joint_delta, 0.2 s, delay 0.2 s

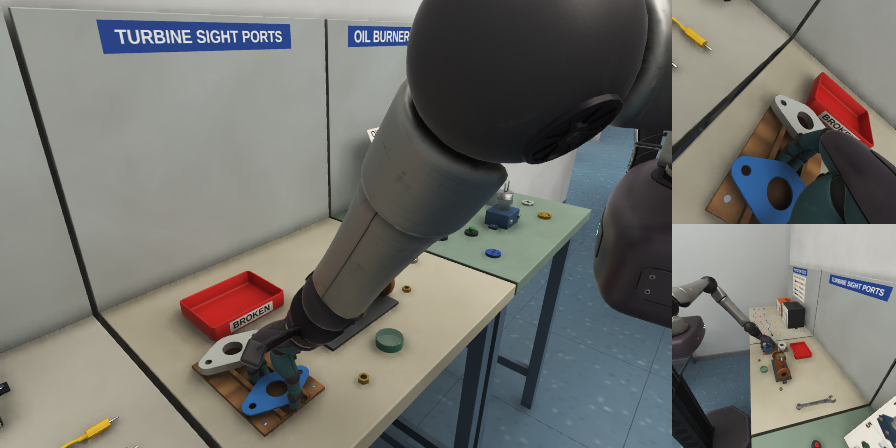R joints -69 86 -40 97 -17 -14 92, 502 230 22, 0 0 -100, 100 -8 0, 67, tips 15 6 125, 24 88 125, 6 88 126, -10 43 56, -22 42 51. Torso joints 922. Base. Camera 121 543 505, 58 -71 -40, -78 -63 -1

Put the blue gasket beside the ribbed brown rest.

R500502500499501500500516t500490500i500508500m500508500r500500503l501498502 B500500500
